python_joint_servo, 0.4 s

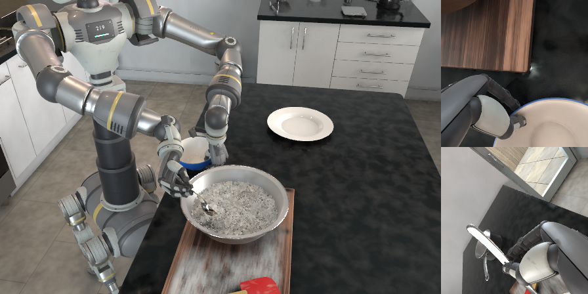R joints 88 11 -111 60 -158 66 32, 787 -94 281, 98 20 -7, 14 -88 -45, 0, tips 14 34 103, 19 43 105, 5 42 104, -9 40 101, -23 40 92. L joints 72 39 -98 86 -101 72 -131, 479 169 46, -64 0 -77, -77 0 64, 0, tips 14 -34 103, 17 -47 106, 3 -44 104, -10 -44 102, -24 -41 92. Torso joints 383. Camera 1394 -444 879, -66 49 -57, 59 81 0
right.servo_j([1.537, 0.197, -1.933, 1.048, -2.750, 1.160, 0.567])
right.gripper.move(0.000)
right.move_thumb(0.014, 0.034, 0.103)
right.move_index(0.019, 0.043, 0.105)
right.move_middle(0.005, 0.042, 0.104)
right.move_ring(-0.009, 0.040, 0.101)
right.move_little(-0.023, 0.040, 0.092)
left.servo_j([1.255, 0.687, -1.708, 1.505, -1.764, 1.254, -2.281])
left.gripper.move(0.000)
left.move_thumb(0.014, -0.034, 0.103)
left.move_index(0.017, -0.047, 0.106)
left.move_middle(0.003, -0.044, 0.104)
left.move_ring(-0.010, -0.044, 0.102)
left.move_little(-0.024, -0.041, 0.092)
torso.move(0.383)

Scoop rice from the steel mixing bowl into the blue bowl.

right.servo_j([1.537, 0.200, -1.932, 1.051, -2.750, 1.161, 0.568])
right.move_thumb(0.018, 0.067, 0.083)
right.move_index(0.016, 0.026, 0.096)
right.move_middle(0.004, 0.032, 0.098)
right.move_ring(-0.009, 0.034, 0.098)
right.move_little(-0.023, 0.041, 0.092)
left.servo_j([1.258, 0.683, -1.706, 1.499, -1.756, 1.261, -2.286])
left.move_thumb(0.017, -0.065, 0.084)
left.move_index(0.016, -0.023, 0.094)
left.move_middle(0.004, -0.035, 0.099)
left.move_ring(-0.009, -0.038, 0.100)
left.move_little(-0.023, -0.041, 0.092)
